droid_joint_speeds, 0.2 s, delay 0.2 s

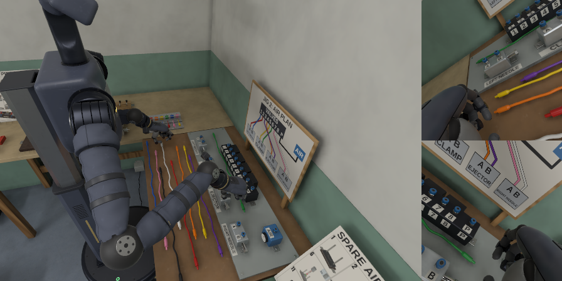R joints -5 61 -11 119 30 -59 45, 471 -369 130, 7 0 -100, 99 -12 7, 14, tips 18 27 106, 18 67 107, 6 43 74, -10 40 66, -22 39 60. L joints -21 20 -37 136 -25 -78 45, 318 118 75, 7 -1 -100, -99 -8 -7, 11, tips 18 -29 107, 17 -65 108, 7 -44 74, -10 -40 66, -21 -39 60. Torso joints 786. Base. Camera 141 -808 843, 34 70 -63, 91 -41 4

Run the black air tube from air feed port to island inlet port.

[-0.03, 0.02, 0.02, 0.02, 0.00, 0.01, 0.01, 0.86, 0.000, 0.000, 0.000, 0.000, 0.000, 0.000, 0.000, 0.000, 0.000, 0.000, 0.000, 0.000, 0.000, 0.000, 0.000, 0.00, 0.01, 0.01, 0.00, 0.01, 0.01, 0.00, 0.89, 0.000, 0.000, 0.000, 0.000, 0.000, 0.000, 0.000, 0.000, 0.000, 0.000, 0.000, 0.000, 0.000, 0.000, 0.000, 0.000, 0.000, 0.000, -0.38]
